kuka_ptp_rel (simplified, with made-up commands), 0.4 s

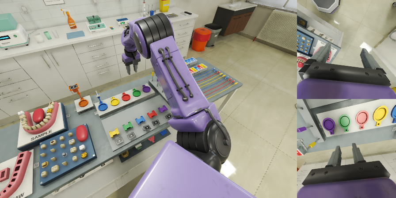R joints 131 16 -26 68 31 -66 5, 577 -520 178, 11 -4 -99, 38 93 0, 36. L joints 161 -17 -50 107 52 -89 -29, 380 447 343, 0 0 -100, 0 100 0, 94. Torso joints 826. Base. Head -53 48. Camera 98 -63 650, 40 -53 -75, -80 -61 0

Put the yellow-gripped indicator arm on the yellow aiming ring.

R: PTP_REL {A1 -2.16, A2 11.23, A3 -1.82, A4 -10.25, A5 -1.22, A6 -4.93, A7 -5.64}
